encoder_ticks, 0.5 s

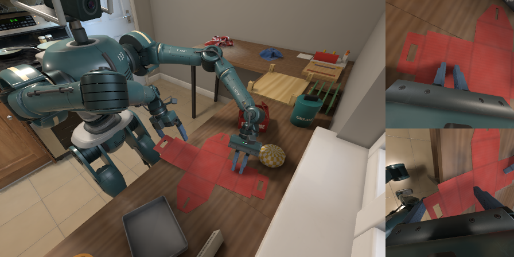R joints 107 -9 -115 117 -110 72 37, 312 74 48, 42 4 -91, 90 8 43, 110. L joints 90 23 -119 59 -37 50 -73, 594 86 17, 4 -57 -82, -100 -8 1, 19. Torso joints 398. Base. Camera 679 -354 583, -41 64 -65, 85 53 -2
3260,1946,744,3384,793,2868,2467,110,3076,2309,695,2714,1626,2620,1215,19,398,0,0,2048

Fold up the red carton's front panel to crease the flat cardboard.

3367,2026,860,3356,911,2916,2320,110,3071,2305,693,2708,1625,2622,1214,19,398,0,0,2048
